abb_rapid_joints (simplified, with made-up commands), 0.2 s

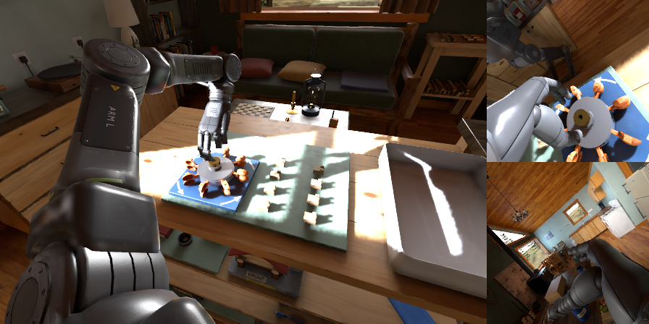R joints 30 133 23 129 -117 77 -21, 364 -353 601, 100 3 -9, 5 -97 23, 96, tips 15 -12 123, 21 106 124, 4 106 125, -13 107 122, -28 104 102. L joints -49 119 28 63 132 -109 -160, 358 542 129, 0 0 -100, 85 53 0, 58, tips 15 -11 124, 24 -84 125, 6 -83 126, -10 -41 61, -21 -40 55. Torso joints 270. Base. Head 49 38. Camera 77 66 530, 49 59 -64, 75 -66 -4
T_ROB_R: MoveAbsJ [30.2,132.8,23.4,129.4,-117.4,76.8,-21.1], v10, fine, tool0;
T_ROB_R: g_MoveTo 96.0;
T_ROB_R: Set_thumb [14.9,-12.0,123.1];
T_ROB_R: Set_index [21.1,105.7,124.2];
T_ROB_R: Set_middle [3.9,106.3,125.3];
T_ROB_R: Set_ring [-12.5,106.7,121.6];
T_ROB_R: Set_little [-28.2,104.4,102.2];
T_ROB_L: MoveAbsJ [-49.3,119.0,27.9,62.6,131.6,-109.3,-159.7], v10, fine, tool0;
T_ROB_L: g_MoveTo 57.8;
T_ROB_L: Set_thumb [15.0,-10.7,124.1];
T_ROB_L: Set_index [23.9,-84.3,125.0];
T_ROB_L: Set_middle [6.1,-82.8,125.7];
T_ROB_L: Set_ring [-9.8,-41.3,61.1];
T_ROB_L: Set_little [-21.5,-39.8,55.4];
Set_torso [270.1];
Set_base [0.0,0.0,0.0];
Set_head [48.6,37.6];

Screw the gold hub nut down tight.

T_ROB_L: MoveAbsJ [-42.6,115.8,27.4,61.8,137.2,-111.0,-143.4], v200, fine, tool0;
T_ROB_L: g_MoveTo 58.9;
T_ROB_L: Set_thumb [15.3,-9.1,124.0];
T_ROB_L: Set_index [23.7,-84.0,125.0];
T_ROB_L: Set_middle [6.1,-83.9,125.6];
T_ROB_L: Set_ring [-9.7,-41.2,63.0];
T_ROB_L: Set_little [-20.8,-39.4,57.3];
Set_head [48.5,37.6];
